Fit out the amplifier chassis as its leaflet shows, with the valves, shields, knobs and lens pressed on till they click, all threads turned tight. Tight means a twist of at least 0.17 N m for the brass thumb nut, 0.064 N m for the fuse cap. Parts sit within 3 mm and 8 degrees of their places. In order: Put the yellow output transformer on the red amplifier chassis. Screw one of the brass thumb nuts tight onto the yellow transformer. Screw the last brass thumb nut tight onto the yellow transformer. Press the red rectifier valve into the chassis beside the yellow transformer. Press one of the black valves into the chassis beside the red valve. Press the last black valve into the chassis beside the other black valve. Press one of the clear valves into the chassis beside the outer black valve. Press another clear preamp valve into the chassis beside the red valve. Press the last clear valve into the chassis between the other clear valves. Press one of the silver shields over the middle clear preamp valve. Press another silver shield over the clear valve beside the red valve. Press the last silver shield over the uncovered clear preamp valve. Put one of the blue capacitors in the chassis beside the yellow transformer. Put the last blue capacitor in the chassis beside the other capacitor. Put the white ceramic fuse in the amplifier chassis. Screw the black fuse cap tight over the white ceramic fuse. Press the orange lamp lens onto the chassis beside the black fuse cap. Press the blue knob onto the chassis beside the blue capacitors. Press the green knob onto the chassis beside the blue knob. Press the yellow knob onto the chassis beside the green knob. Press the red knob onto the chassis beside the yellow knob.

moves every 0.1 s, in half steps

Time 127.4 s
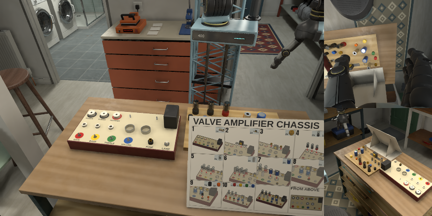C538 R628605444500600500595500468152t500408676i530590678m500590678r470590678e577468520

R500504497
B505500500
B516500500
B526500500
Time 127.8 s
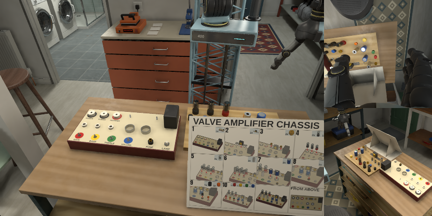C538 R626604441500600500595500469152t500408676i530590678m500590678r470590678e576468518

B527500500
B516500500
R503500502
hold
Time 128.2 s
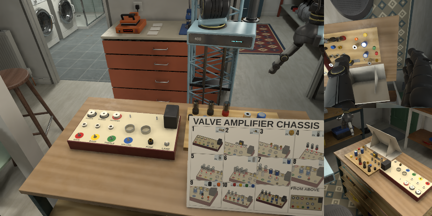C538 R622604435501600500595499468152t500408676i530590678m500590678r470590678e574468511

hold
hold
hold
hold
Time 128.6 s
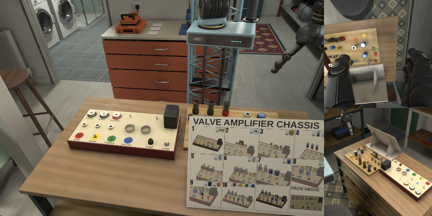C538 R625604436500600500595500468152t500408676i530590678m500590678r470590678e576469511

hold
hold
hold
hold
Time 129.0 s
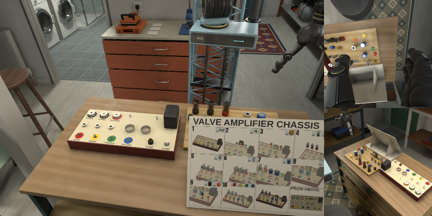C538 R624604435500600500595500469152t500408676i530590678m500590678r470590678e574468511

R497504495i500501499r500501499
Ri500509496r500509496
Ri500517491r500517491
Ri500526485r500526485
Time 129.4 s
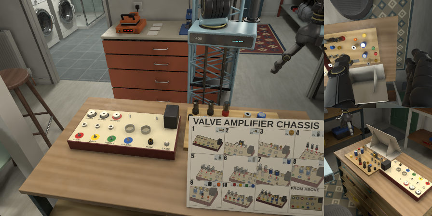C538 R625605435500600500595500468152t500408676i530602672m500590678r470602672e575468511

Ri500521487r500521487
Ri500515490r500515490
Ri500509492r500509492
hold
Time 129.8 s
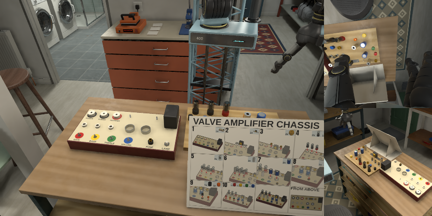C538 R624605435500600500595500468152t500407676i530622659m500590678r470622659e574468511

Ri500503497r500503497
R504500495500502500500t500503500m500498500
R500488484500508500500t500506500m500494500
R491476467500516500500t500509500m500491500
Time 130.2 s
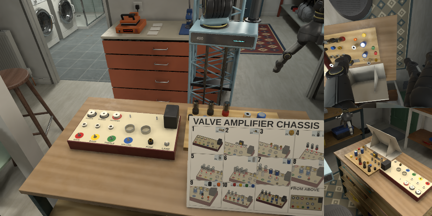C538 R624602434500600500594500465150t500412676i530625657m500585679r470625657e574468511

R483468448500524500500t500510500m500490500
R480464435500532500500t500510499m500490499
R481462428500536500500t500508499m500490499
R480460425500538500500t500507500m500490500
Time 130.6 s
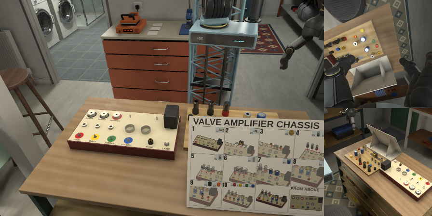C538 R620594420500600500583500444125t500424676i530625657m500572678r470625657e574470508

R479458424500540500500t500506500m500490500
R479460424500540500500t500507500m500489500
R479460424500538500500t500507500m500489500
R476460424499538502500t500508500m500495500
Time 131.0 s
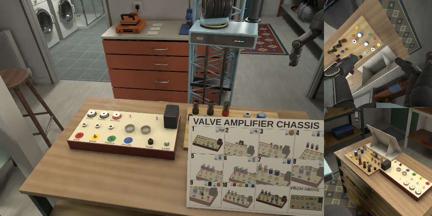C538 R615585405501600500563500422104t500431676i530625657m500559678r470625657e574474502

R479458424499538502500t500508499m500495500
R479458424500538500500t500509500m500495500
R479460424500538500500t500509500
R477462426500538500500t500503501i500499501m500490500r500499501
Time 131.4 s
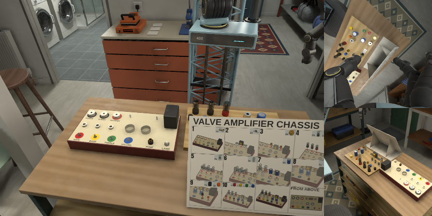C538 R610575390500600501538501408090t500440676i530625657m500554678r470625657e576479494

R480460425499538502500t500497500i500500501m500499500r500500501
R479460424499538502500t500499500
R479460424499538502500t500504499
R479462427498536499500t500504500m500496500
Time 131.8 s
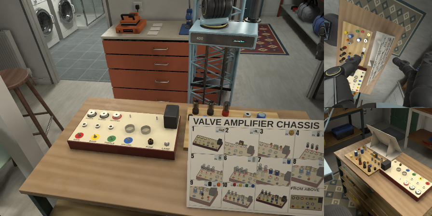C538 R605565375500600500511500401089t500441676i530623659m500553678r470623659e578488485

R482466432498534499500t500514500i500498501m500480498r500498501
R486474443500528500500t500502500i500502498m500502500r500502498
R490488458499520502500t500502500i500505496m500506501r500505496
R494498475499512502500t500497500i500505496m500511501r500505496
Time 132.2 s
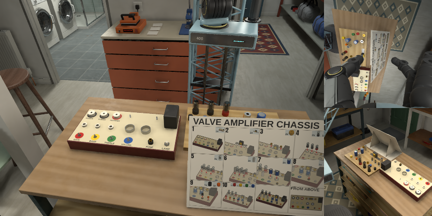C538 R602560365500600500492500400081t500446676i530623659m500550678r470623659e579498476

R497500488i500503497r500503497
R499502492
Ri500501499r500501499
Ri500504497r500504497
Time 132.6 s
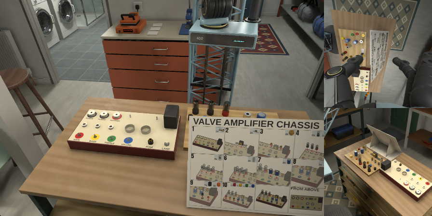C538 R602560364500600500491500400085t500445676i530622659m500553678r470622659e580499474

hold
Ri500502498r500502498
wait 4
R501506493
R502506491
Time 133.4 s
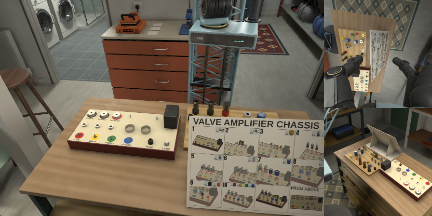C538 R602560364500600500491500400085t500445676i530625656m500553678r470625656e580499474

hold
hold
hold
R498488496500498500500
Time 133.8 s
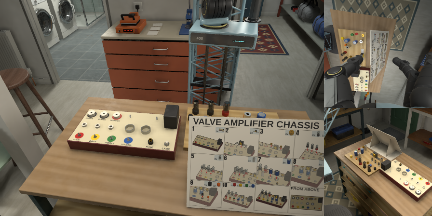C538 R602560364500600500491500400085t500445676i530625656m500553678r470625656e580500474

R494478501500494500500
R482496513500484500500
R470524525500474500500
R462544531501468498500
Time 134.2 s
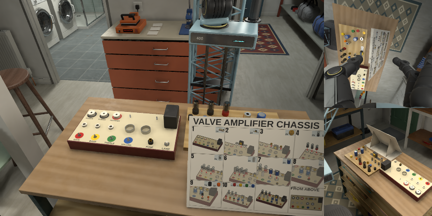C538 R599560367500600499502499400085t500445676i530625656m500553678r470625656e577495478

R460550534501464498500
R457552538500464500500
R457552538500464500500
R459552539500464500500
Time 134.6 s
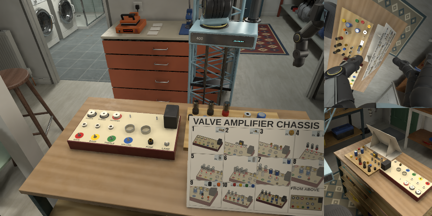C538 R590570375500600499529499404085t500445676i530625656m500553678r470625656e570487485

R459552536500462500500
R459552536500462500500
R459552536500464500500
R459552536500464500500
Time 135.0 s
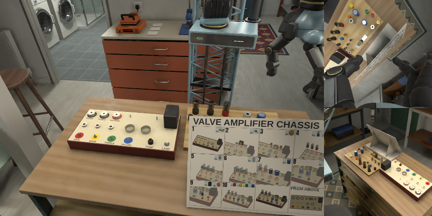C538 R581580384501600499554499416085t500445676i530625656m500553678r470625656e563481491

R459552536500464500500
R460552537500464500500
R460552537502464501500
R463552537503462500500
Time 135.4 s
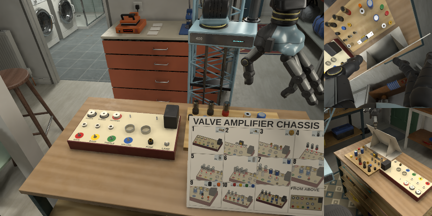C538 R572591392501600499575498433085t500445676i530625656m500553678r470625656e557478496

R464552538501462498500
R466552539500464500500
R466552539500464500500
R469558539500464500500
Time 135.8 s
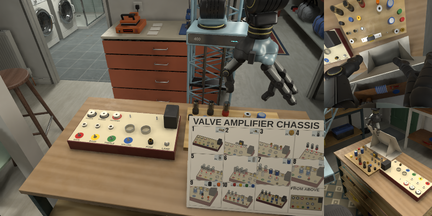C538 R562602401503600499590497457085t500445676i530625656m500553678r470625656e551477499

R470566538502464501500
R474578536500466503500
R473594530500470500500
R477606520500480500500
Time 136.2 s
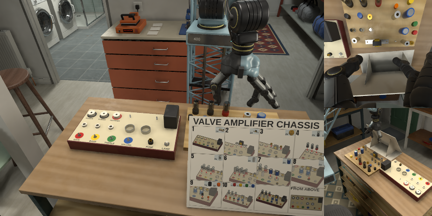C538 R556618409502600500598498481085t500445676i530625656m500553678r470625656e545479498

R487608507
R496600499500498500500
R501586498
R504562498
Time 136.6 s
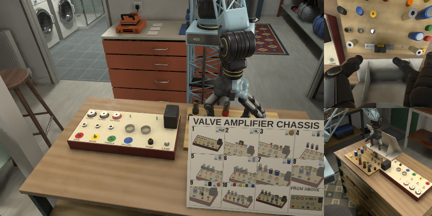C538 R554638410503600500599497485085t500445676i530625656m500553678r470625657e543487488

R507540498
R502520497
R500510500
hold
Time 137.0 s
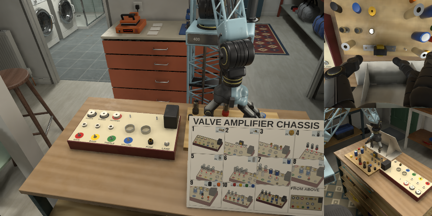C538 R554643410503600500599497484085t500445676i530625656m500553678r470625656e543490486

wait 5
R503502500
hold
hold
hold
R506516499t500503500m500497500
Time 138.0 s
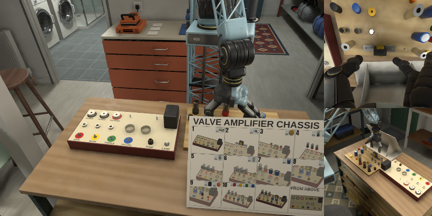C538 R554643410502600499599497484085t500445676i530625656m500553678r470625656e543489486

R508532499t500506500m500493500
R511546499t500510500m500490500
R511552499500498500500t500503499i500499501m500495499r500499501
R508552499t500514498i500495504m500479496r500495504
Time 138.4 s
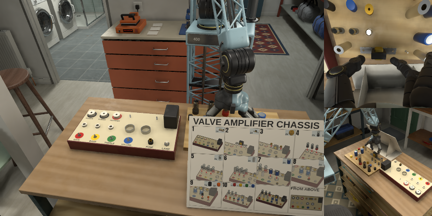C538 R556651410503600500599497485070t500452676i530625657m500545678r470625657e544494481

R507548498t500502500i500499500m500498500r500499500
R505538497t500501500i500501499m500499501r500501499
R504528498t500499501m500507502
hold
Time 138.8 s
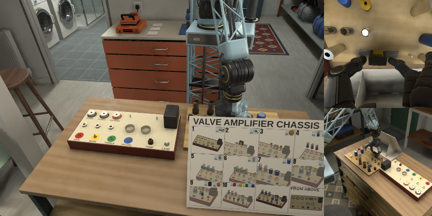C538 R557659410503600500599497485061t500455676i530624657m500540678r470624657e544498477

Rt500501500m500502500
hold
hold
R501504498t500502500m500498500
Rt500505500m500494500
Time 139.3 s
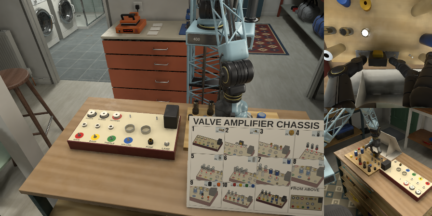C538 R557659410503600499599497485061t500457676i530625657m500541678r470625657e544499477

Rt500508500m500491500
Rt500511500m500489500
Rt500501500m500498500
Rt500509498i500497503m500485496r500497503
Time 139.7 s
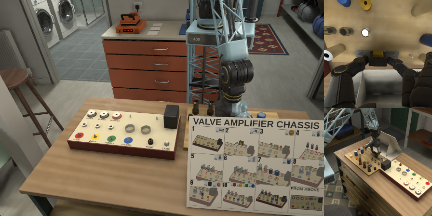C538 R557659410503600499599497485048t500463676i530625657m500534679r470625657e544499477

Rt500522493i500493506m500467487r500493506
Rt500533487i500493506m500452477r500493506
Ri500492506r500492506
Rt500533488i500492506m500452477r500492506
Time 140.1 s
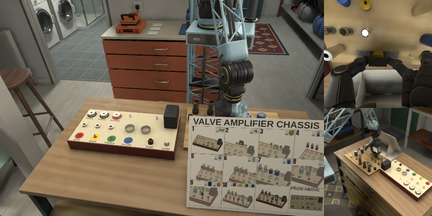C538 R557659410503600499599497485043t500465675i530616664m500531677r470616664e544499477

R503498500t500533488i500492506r500492506
R503482500i500492505r500492505
R501460498i500492505r500492505
R501432498i500492505r500492505
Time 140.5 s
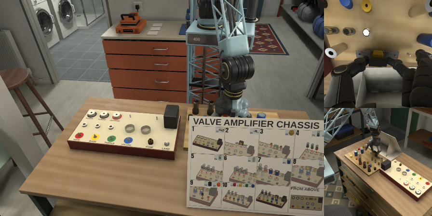C538 R557654410503600499599497485043t500466675i530606671m500532677r470606671e544496479

R500410500i500492505r500492505
R495404503501508498500
R488410508501518498500
R479434514500528500500
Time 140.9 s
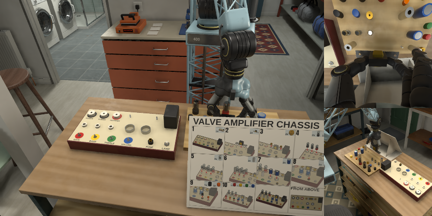C538 R555635412503600499597497477043t500466675i530599675m500532677r470599675e544486490

R472458519502534501500
R468478521503538500500
R469484519500538500500
R468490521500538500500
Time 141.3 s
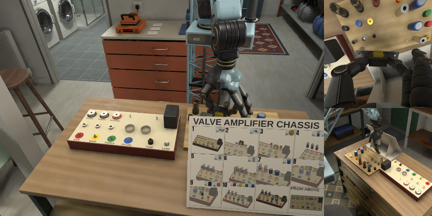C538 R548630416503600498587497451043t500466675i530599675m500532677r470599675e545480496

R471492520500538500500
R469494519502538501500
R468496521502536501500
R470496522502536501500
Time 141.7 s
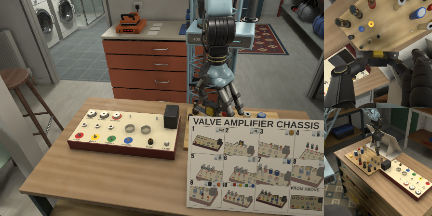C538 R541629421502600498571497429043t500466675i530599675m500532677r470599675e546477500

R468498521500538500500
R469498519500538500500
R468498521500538500500
R469498519500536500500
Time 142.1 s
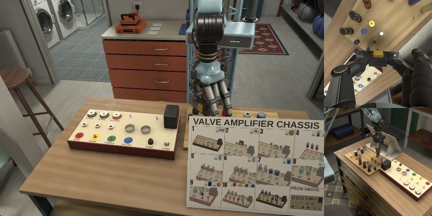C538 R534628425502600497548497412043t500466675i530599675m500532677r470599675e546475503

R469500519502538501500
R469500519502538501500
R468498518500538503500
R466496517499536502500
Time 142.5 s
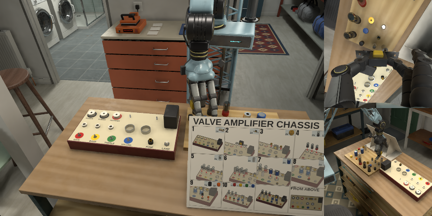C538 R527628430501600497522497402043t500466675i530599675m500532677r470599675e547474505

R469498516500536500500
R468500515500538500500
R468500515500538500500
R466498514502536501500
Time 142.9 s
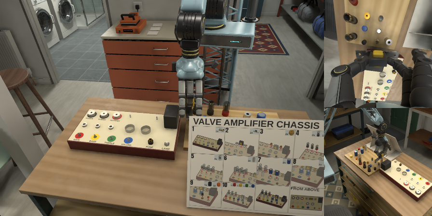C538 R520628433500600497494497400043t500466675i530599675m500532677r470599675e547473506

R466498514502536501500
R467498512500538500500
R464498513500538500500
R464498513500538500500
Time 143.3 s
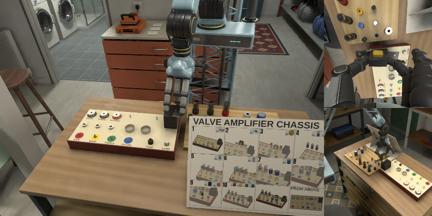C538 R512628436500600497467497406043t500466675i530599675m500532677r470599675e547473507

R466498511499538502500
R467498509500538503500
R465496508502536501500
R464498507500536500500
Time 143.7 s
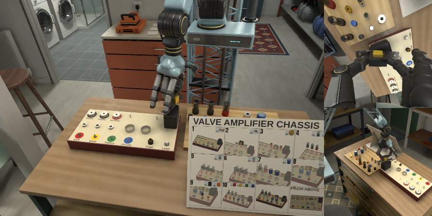C538 R504628438499600498442498418043t500466675i530599675m500532677r470599675e547473506

R464498507500538500500
R465498508500538500500
R467498507500538500500
R464498507499536502500
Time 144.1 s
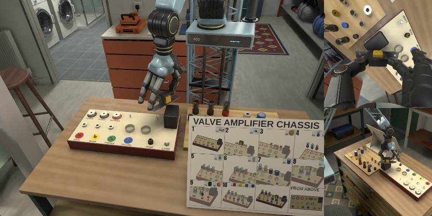C538 R496628440499600498422498438043t500466675i530599675m500532677r470599675e546474505

R462498506500536503500
R465498505502538501500
R466498504500538500500
R463498504500538500500
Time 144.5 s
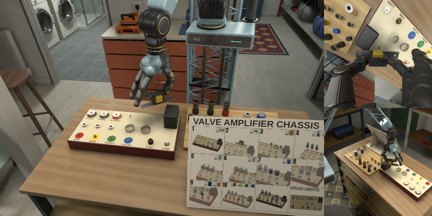C538 R488627442498600499408498462043t500466675i530599675m500532677r470599675e545475503

R462498506499536502500
R463498504499536502500
R465500505500538500500
R464502507502538501500
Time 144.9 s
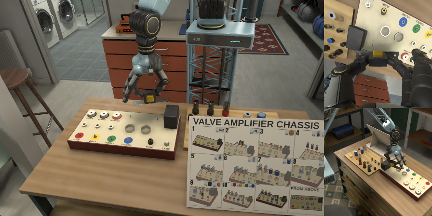C538 R480628443498600499401498489043t500466675i530599675m500532677r470599675e544477501

R463508504502538501500
R465516503499536502500
R467528507499534502500
R479550504500522500500e465538464
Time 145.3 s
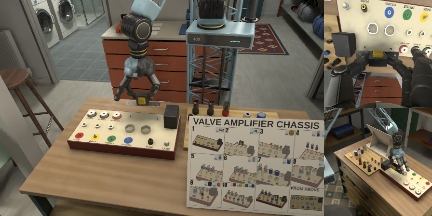C538 R472632444497600500401497515043t500466675i530599675m500532677r470599675e542481496

R493566499500510500500e459542462
R501558498
R502534501
R503514500
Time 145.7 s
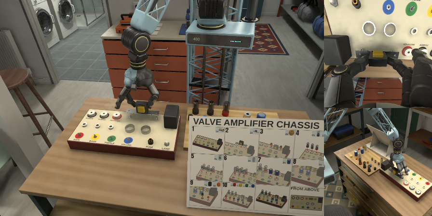C538 R471643444498600500401498517043t500466675i530599675m500532677r470599675e539487489

R504508498
hold
R503500500
hold
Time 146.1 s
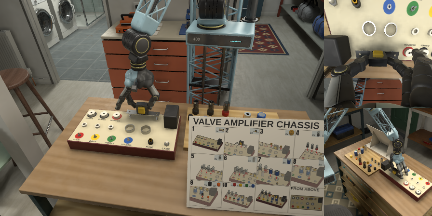C538 R471644444498600500401498517043t500466675i530599675m500532677r470599675e538488489

hold
hold
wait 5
R501500498
R501504498503500500500
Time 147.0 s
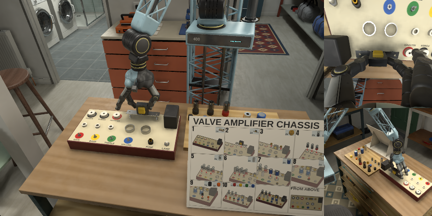C538 R471644444498600500401498516043t500466675i530599675m500532677r470599675e538488489

R502508497
R501510496
R502510497
R501510498
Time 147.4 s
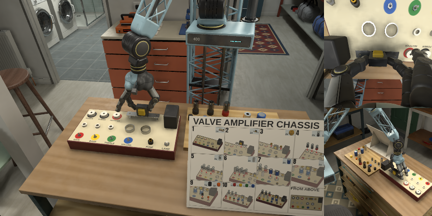C538 R471646444498600501401498516043t500466675i530599675m500532677r470599675e538489487

R503510500
R503508500
R503508500
R501508498
